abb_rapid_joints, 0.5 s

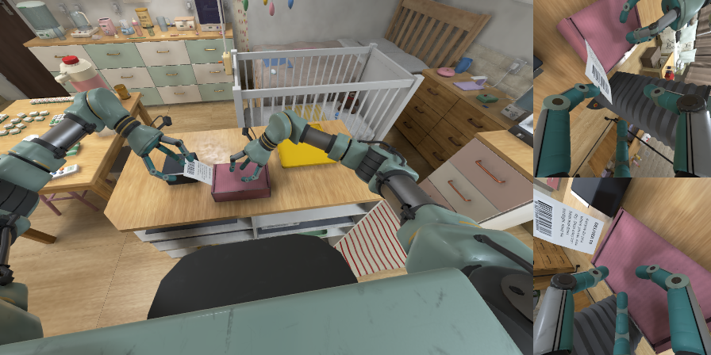R joints 63 24 -69 87 -112 77 -63, 524 27 108, -4 64 -77, 4 -76 -64, 45, tips 0 -30 146, 26 15 147, -26 15 147. L joints 72 44 -67 75 -98 116 -101, 496 200 199, -34 -63 -70, 6 -75 65, 70, tips 0 43 147, 38 -22 147, -37 -21 146. Torso joints 416. Base. Camera 100 -10 623, 59 -9 -80, -14 -99 0
T_ROB_R: MoveAbsJ [62.5,24.3,-68.8,86.8,-112.1,76.8,-62.5], vmax, fine, tool0;
T_ROB_R: g_MoveTo 44.7;
T_ROB_R: Set_thumb [0.0,-30.3,146.4];
T_ROB_R: Set_index [26.4,15.2,146.6];
T_ROB_R: Set_middle [-26.0,15.2,146.6];
T_ROB_L: MoveAbsJ [72.1,44.0,-67.4,74.9,-98.0,116.4,-101.2], vmax, fine, tool0;
T_ROB_L: g_MoveTo 70.5;
T_ROB_L: Set_thumb [0.0,43.2,146.6];
T_ROB_L: Set_index [38.1,-21.9,147.0];
T_ROB_L: Set_middle [-36.9,-21.3,146.4];
Set_torso [416.1];
Set_base [0.0,0.0,0.0];

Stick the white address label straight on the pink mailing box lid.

T_ROB_R: MoveAbsJ [61.3,21.6,-69.7,84.6,-113.3,74.8,-61.9], vmax, fine, tool0;
T_ROB_R: Set_thumb [0.0,-30.2,146.4];
T_ROB_R: Set_index [26.5,16.1,146.2];
T_ROB_R: Set_middle [-25.9,15.1,146.6];
T_ROB_L: g_MoveTo 69.1;
T_ROB_L: Set_thumb [0.0,43.3,146.5];
T_ROB_L: Set_index [36.2,-21.4,146.6];
T_ROB_L: Set_middle [-37.6,-21.7,146.3];
Set_base [0.0,0.1,0.0];
